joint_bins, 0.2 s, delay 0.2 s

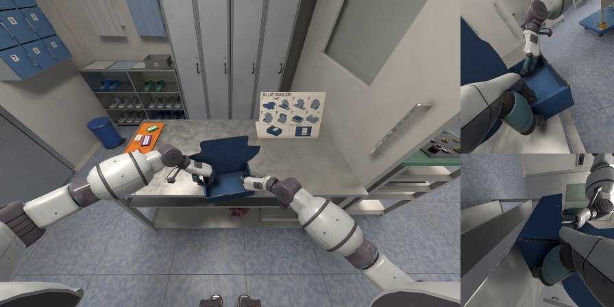R joints 15 39 -33 113 48 -31 -81, 591 -103 832, 81 6 -58, -7 100 0, 4, tips 21 49 152, 29 72 154, 6 74 154. L joints 50 51 -63 107 78 -53 -37, 546 128 843, 1 0 -100, -19 98 0, 3, tips 22 -45 152, 31 -68 154, 7 -69 154. Torso joints 553. Base. Head 0 48. Camera 127 0 1532, 67 0 -74, 0 -100 0

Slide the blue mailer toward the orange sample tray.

132 123 131 128 121 121 134 0 128 128 128 128 128 128 128 128 128 134 125 131 120 137 122 118 0 128 128 128 128 128 128 128 128 128 128 128 128 128 128 128
